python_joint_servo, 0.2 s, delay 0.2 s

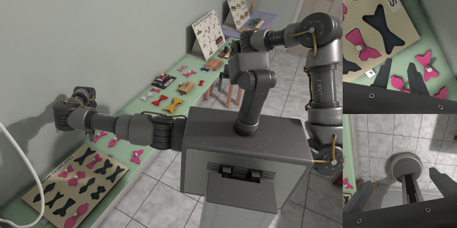R joints 149 -8 -132 99 -29 50 -157, 456 11 1310, 0 0 -100, 0 -100 0, 110. L joints 59 90 -77 84 -75 -5 18, 298 722 1006, -6 12 -99, 91 41 -1, 32. Torso joints 883. Base. Camera -476 122 1953, 73 14 -66, 19 -98 0
right.servo_j([2.592, -0.142, -2.309, 1.720, -0.499, 0.878, -2.742])
right.gripper.move(0.110)
left.servo_j([1.029, 1.572, -1.335, 1.460, -1.317, -0.090, 0.319])
left.gripper.move(0.032)
torso.move(0.883)
base.move(0.000, 0.000, 0.000)

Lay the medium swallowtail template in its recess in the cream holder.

right.servo_j([2.593, -0.142, -2.307, 1.720, -0.499, 0.878, -2.741])
left.servo_j([1.095, 1.305, -1.289, 1.035, -1.372, -0.178, 0.094])
